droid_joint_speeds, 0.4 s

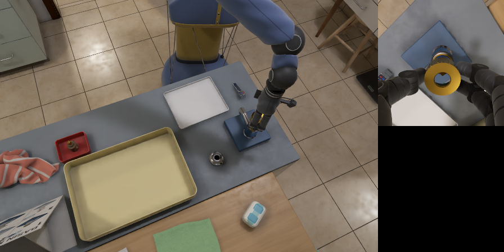R joints 132 -3 -129 86 -52 44 -159, 788 152 971, 0 0 -100, 93 -37 0, 41, tips 0 -32 176, 15 31 178, -15 32 178. Torso joints 506. Camera 1245 -154 1872, -42 4 -90, 2 100 4

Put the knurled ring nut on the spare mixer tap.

[-0.09, -0.01, -0.01, 0.04, 0.03, -0.13, 0.05, 0.83, 0.000, 0.000, 0.000, 0.000, 0.000, 0.000, 0.000, 0.000, 0.000, 0.000]
